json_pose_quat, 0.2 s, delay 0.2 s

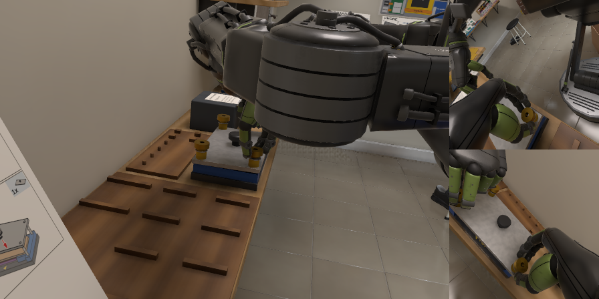R 390 -146 75, -1 0 -100, 96 27 -1, 23, tips 12 25 124, 24 63 125, 6 63 124, -11 43 56, -22 42 51. L 389 36 78, -1 0 -100, 53 85 -1, 24, tips 16 -26 125, 23 -65 125, 6 -64 125, -10 -43 56, -22 -41 51. Base. Camera 330 717 327, 15 -92 -35, -98 -20 10
{"right": {"position": [0.390, -0.146, 0.075], "rotation": [0.006, -0.605, -0.796, 0.002], "gripper": 0.023, "thumb": [0.012, 0.025, 0.124], "index": [0.024, 0.063, 0.125], "middle": [0.006, 0.063, 0.124], "ring": [-0.011, 0.043, 0.056], "little": [-0.022, 0.042, 0.051]}, "left": {"position": [0.389, 0.036, 0.078], "rotation": [0.005, -0.277, -0.961, 0.001], "gripper": 0.024, "thumb": [0.016, -0.026, 0.125], "index": [0.023, -0.065, 0.125], "middle": [0.006, -0.064, 0.125], "ring": [-0.010, -0.043, 0.056], "little": [-0.022, -0.041, 0.051]}, "base": [0.000, 0.000, 0.000]}

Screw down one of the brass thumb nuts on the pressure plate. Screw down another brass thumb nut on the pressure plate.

{"right": {"position": [0.389, -0.146, 0.075], "rotation": [0.007, -0.379, -0.925, 0.003], "gripper": 0.034, "thumb": [0.015, 0.022, 0.124], "index": [0.024, 0.071, 0.125], "middle": [0.007, 0.070, 0.125], "ring": [-0.010, 0.041, 0.063], "little": [-0.021, 0.040, 0.056]}, "left": {"position": [0.390, 0.035, 0.078], "rotation": [0.005, -0.018, -1.000, -0.003], "gripper": 0.032, "thumb": [0.016, -0.023, 0.125], "index": [0.023, -0.069, 0.125], "middle": [0.006, -0.069, 0.125], "ring": [-0.010, -0.043, 0.059], "little": [-0.022, -0.040, 0.054]}}
